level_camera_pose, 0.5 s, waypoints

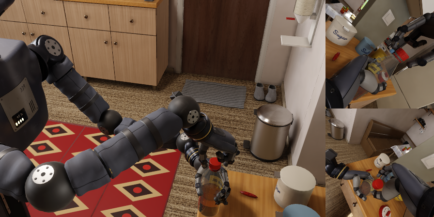R 141 612 620, -1 100 -1, 96 1 29, 42, tips 15 18 125, 24 75 125, 6 75 125, -10 40 66, -21 38 59. L 135 711 594, -24 7 -97, -97 0 25, 33, tips 15 -18 123, 21 -69 124, 5 -64 125, -13 -69 121, -27 -90 109. Camera 1714, 0 58 82, 100 0 0
R535653405499600499596501529042t500500500i500500500m500500500r500500500l500500500 L534678398476507403403500525033t500500500i500500500m500500500r500500500l500500500

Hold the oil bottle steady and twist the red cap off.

R536653405499600500577501436034t500506500i500495500m500495500l501500499 L534678399476507403403500525018t501474496i500514498m500509496r501506498l500499500
